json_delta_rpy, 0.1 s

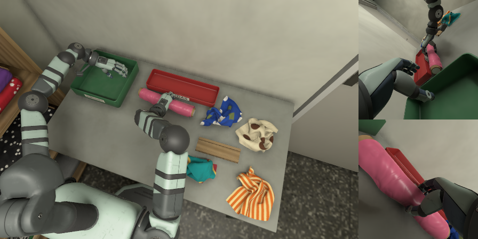R 608 -12 31, 37 -3 -93, 93 -7 37, 44, tips 13 13 105, 18 69 105, 3 69 105, -10 69 102. L 622 241 116, 7 -34 -94, -17 92 -34, 70, tips 12 2 104, 18 -81 106, 3 -81 105, -11 -81 102. Base. Camera 149 -250 957, 39 15 -91, 34 -94 -1

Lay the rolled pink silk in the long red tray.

{"right": {"position": {"x": 0.7, "y": -0.4, "z": 4.4}, "rotation": {"roll": 0.1, "pitch": 0.7, "yaw": 0.0}, "grip": 0.36}, "left": {"grip": 0.86}}
